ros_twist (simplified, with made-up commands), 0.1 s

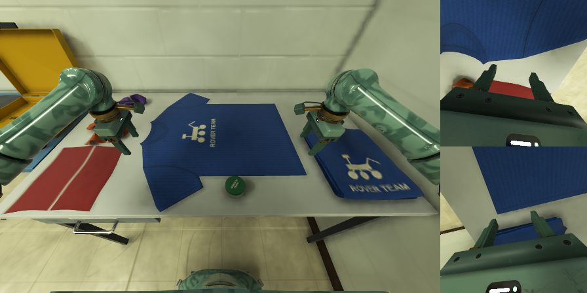R 521 -309 924, 6 0 -100, 100 1 6, 70. L 521 312 926, 6 0 -100, -100 -2 -6, 70. Base. Head 0 49. Camera 173 0 1302, 66 0 -75, 0 -100 0

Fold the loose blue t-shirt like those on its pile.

right_twist: {linear: {x: 0.108, y: -0.003, z: -0.154}, angular: {x: 0.01, y: 0.26, z: 0.00}}
right_gripper: {position: 0.070}
left_twist: {linear: {x: 0.114, y: 0.008, z: -0.145}, angular: {x: 0.08, y: 0.23, z: 0.00}}
left_gripper: {position: 0.070}
cmd_vel: {linear: {x: 0.000, y: 0.000}, angular: {z: 0.00}}
head: {pan: 0.00, tilt: 0.00}
